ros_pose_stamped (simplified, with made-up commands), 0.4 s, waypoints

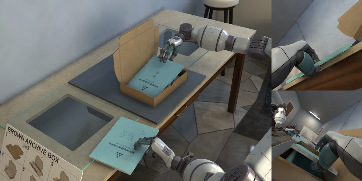R 904 -42 125, 3 67 -74, -3 74 67, 54, tips 21 16 153, 30 90 154, 5 91 154. L 665 510 14, 88 19 -43, -42 -9 -90, 12, tips 22 -39 151, 30 -71 154, 7 -73 154. Base. Camera -13 1313 1102, 53 -61 -59, -78 -63 -4
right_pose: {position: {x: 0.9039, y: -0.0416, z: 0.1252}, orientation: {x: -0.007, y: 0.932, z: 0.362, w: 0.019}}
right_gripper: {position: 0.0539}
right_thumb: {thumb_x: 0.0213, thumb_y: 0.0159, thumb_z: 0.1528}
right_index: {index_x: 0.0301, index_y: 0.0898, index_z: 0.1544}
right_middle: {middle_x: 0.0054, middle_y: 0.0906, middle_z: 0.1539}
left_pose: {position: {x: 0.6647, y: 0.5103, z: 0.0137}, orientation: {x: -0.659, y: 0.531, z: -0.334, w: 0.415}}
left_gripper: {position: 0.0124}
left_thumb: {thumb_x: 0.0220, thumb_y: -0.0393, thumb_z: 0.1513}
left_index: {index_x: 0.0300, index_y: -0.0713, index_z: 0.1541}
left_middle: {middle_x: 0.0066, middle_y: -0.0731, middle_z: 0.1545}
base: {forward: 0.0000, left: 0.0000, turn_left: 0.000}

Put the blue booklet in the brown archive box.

right_pose: {position: {x: 0.9042, y: -0.0469, z: 0.1141}, orientation: {x: -0.007, y: 0.938, z: 0.345, w: 0.019}}
right_gripper: {position: 0.0523}
right_thumb: {thumb_x: 0.0209, thumb_y: 0.0199, thumb_z: 0.1529}
right_index: {index_x: 0.0301, index_y: 0.0917, index_z: 0.1547}
right_middle: {middle_x: 0.0055, middle_y: 0.0915, middle_z: 0.1539}
left_pose: {position: {x: 0.6647, y: 0.5112, z: 0.0131}, orientation: {x: -0.665, y: 0.536, z: -0.327, w: 0.405}}
left_gripper: {position: 0.0000}
left_thumb: {thumb_x: 0.0230, thumb_y: -0.0583, thumb_z: 0.1463}
left_index: {index_x: 0.0292, index_y: -0.0529, index_z: 0.1466}
left_middle: {middle_x: 0.0070, middle_y: -0.0593, middle_z: 0.1478}
base: {forward: 0.0001, left: 0.0000, turn_left: 0.000}
